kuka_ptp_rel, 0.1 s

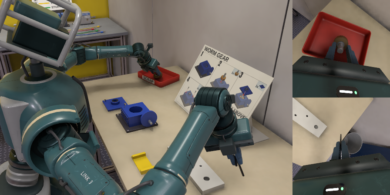R joints 114 80 -91 112 -91 87 -23, 453 -388 184, 44 0 -90, 74 -57 36, 4. L joints 82 62 -82 74 -121 59 46, 630 505 51, 58 28 -77, 43 -90 0, 32. Torso joints 314. Base. Camera 29 -831 666, 33 82 -47, 92 -38 -2

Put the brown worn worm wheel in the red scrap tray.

R: GRIP(0.5)
